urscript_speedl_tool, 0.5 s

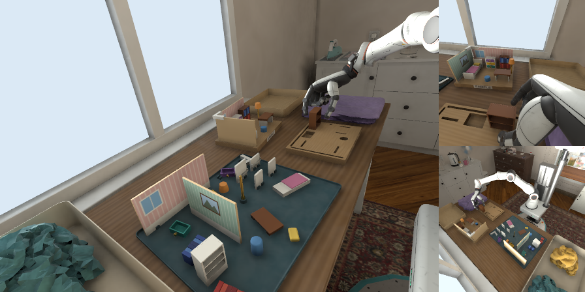R 374 407 955, -35 86 -38, -69 3 72, 47, tips 21 19 176, 21 113 178, 9 62 104, -14 58 91, -30 56 83. Base. Camera 486, -7 47 88, 99 14 0

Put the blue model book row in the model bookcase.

speedl(in_tool([0.002, -0.003, -0.005, 0.00, 0.00, 0.00]), a=5)
rq_move(167)
set_thumb([0.000, 0.000, 0.000])
set_index([0.000, 0.000, 0.000])
set_middle([0.000, 0.000, 0.000])
set_ring([0.000, -0.002, 0.003])
set_little([-0.001, 0.000, 0.003])
set_base([0.000, 0.000, 0.000])
